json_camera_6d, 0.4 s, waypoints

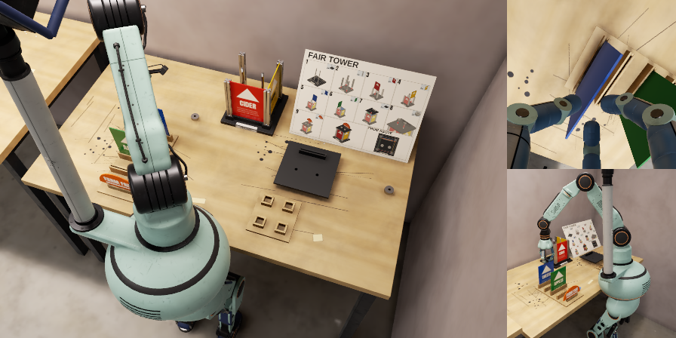R -359 -222 1445, 2 57 82, -33 78 -53, 23, tips 0 -20 147, 17 10 146, -17 10 147. Base. Camera 1252, -2 -57 -82
{"arm": {"position": [-0.359, -0.222, 1.445], "rotation": [0.943, 0.264, -0.201, -0.332, 0.780, -0.531], "gripper": 0.023, "thumb": [0.000, -0.020, 0.147], "index": [0.017, 0.010, 0.146], "middle": [-0.017, 0.010, 0.147]}, "base": [0.000, 0.000, 0.000]}

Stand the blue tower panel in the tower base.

{"arm": {"position": [-0.361, -0.193, 1.482], "rotation": [0.943, 0.265, -0.201, -0.332, 0.780, -0.531], "gripper": 0.024, "thumb": [0.000, -0.020, 0.146], "index": [0.018, 0.010, 0.146], "middle": [-0.017, 0.010, 0.146]}, "base": [0.000, 0.000, 0.000]}
